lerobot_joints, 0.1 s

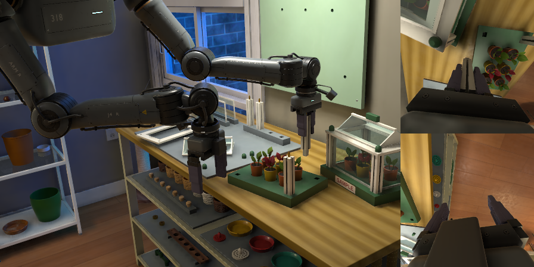R joints 16 -10 -30 79 -2 -98 34, 463 22 176, 0 0 -100, 0 -100 0, 94. L joints 30 11 19 58 54 -89 87, 511 503 161, 0 0 -100, -29 -96 0, 27. Torso joints 654. Base. Camera 1068 -785 643, -58 75 -32, 80 59 -7
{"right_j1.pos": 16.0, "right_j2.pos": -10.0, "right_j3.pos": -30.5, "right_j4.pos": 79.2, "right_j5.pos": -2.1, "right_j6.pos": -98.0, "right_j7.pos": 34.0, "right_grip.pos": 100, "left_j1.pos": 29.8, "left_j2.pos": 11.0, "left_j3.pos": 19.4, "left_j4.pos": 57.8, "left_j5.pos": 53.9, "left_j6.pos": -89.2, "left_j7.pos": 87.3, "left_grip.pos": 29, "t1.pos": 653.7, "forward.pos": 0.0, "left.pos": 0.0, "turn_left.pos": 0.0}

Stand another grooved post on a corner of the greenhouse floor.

{"right_j1.pos": 16.0, "right_j2.pos": -10.0, "right_j3.pos": -30.4, "right_j4.pos": 79.2, "right_j5.pos": -2.1, "right_j6.pos": -98.0, "right_j7.pos": 33.9, "right_grip.pos": 100, "left_j1.pos": 35.6, "left_j2.pos": 7.8, "left_j3.pos": 18.4, "left_j4.pos": 50.4, "left_j5.pos": 52.9, "left_j6.pos": -84.2, "left_j7.pos": 93.2, "left_grip.pos": 1, "t1.pos": 653.7, "forward.pos": 0.0, "left.pos": 0.2, "turn_left.pos": 0.0}
